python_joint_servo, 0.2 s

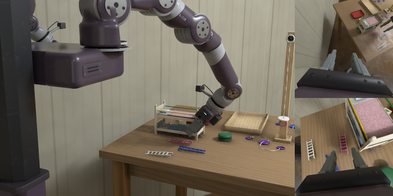R joints 28 82 27 35 -138 -59 -141, 499 -280 60, 7 61 -79, 99 -12 -1, 48. L joints 22 -1 59 112 -63 -35 -171, 400 201 281, 55 -33 -77, -56 -83 -5, 48. Torso joints 879. Base. Camera -737 -705 480, 87 43 -22, 44 -90 0
right.servo_j([0.494, 1.438, 0.470, 0.619, -2.414, -1.036, -2.456])
right.gripper.move(0.048)
left.servo_j([0.382, -0.010, 1.034, 1.953, -1.097, -0.613, -2.992])
left.gripper.move(0.048)
torso.move(0.879)
base.move(0.000, 0.000, 0.000)

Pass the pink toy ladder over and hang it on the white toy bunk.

right.servo_j([0.491, 1.441, 0.473, 0.615, -2.412, -1.025, -2.466])
